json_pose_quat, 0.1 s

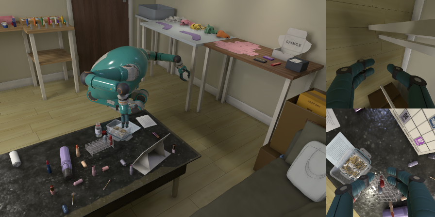R 214 -644 580, 1 0 -100, 37 -93 1, 27, tips 0 -23 145, 12 22 147, -12 22 147. L 560 414 461, 46 19 -87, 67 56 48, 27, tips 0 23 145, 12 -21 146, -12 -21 146. Base. Camera 549 -1840 1438, -8 85 -51, 99 13 6
{"right": {"position": [0.214, -0.644, 0.580], "rotation": [0.003, 0.982, 0.189, 0.004], "gripper": 0.027, "thumb": [0.000, -0.023, 0.145], "index": [0.012, 0.022, 0.147], "middle": [-0.012, 0.022, 0.147]}, "left": {"position": [0.560, 0.414, 0.461], "rotation": [0.173, 0.427, 0.866, 0.194], "gripper": 0.027, "thumb": [0.000, 0.023, 0.145], "index": [0.012, -0.021, 0.146], "middle": [-0.012, -0.021, 0.146]}, "base": [0.000, 0.000, 0.000]}

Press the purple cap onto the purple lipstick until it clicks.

{"right": {"position": [0.269, -0.629, 0.590], "rotation": [0.003, 0.952, 0.307, 0.004], "gripper": 0.028, "middle": [-0.012, 0.023, 0.146]}, "left": {"gripper": 0.028, "thumb": [0.000, 0.024, 0.145], "index": [0.012, -0.022, 0.146], "middle": [-0.012, -0.022, 0.146]}}
